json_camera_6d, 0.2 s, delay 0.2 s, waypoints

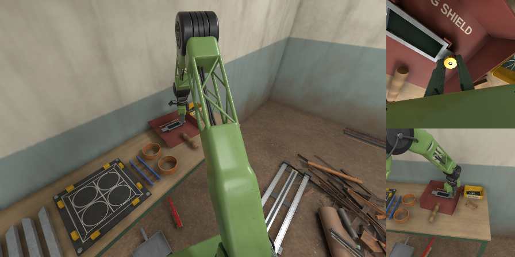R -70 -54 1129, 1 77 64, 3 -64 77, 25. Base. Camera 1523, 0 -77 -64
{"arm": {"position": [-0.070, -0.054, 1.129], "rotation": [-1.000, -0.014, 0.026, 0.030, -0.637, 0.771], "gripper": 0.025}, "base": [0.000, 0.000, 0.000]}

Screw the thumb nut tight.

{"arm": {"position": [-0.070, -0.055, 1.128], "rotation": [-0.999, -0.018, 0.031, 0.036, -0.636, 0.771], "gripper": 0.034}, "base": [0.000, -0.001, 0.000]}
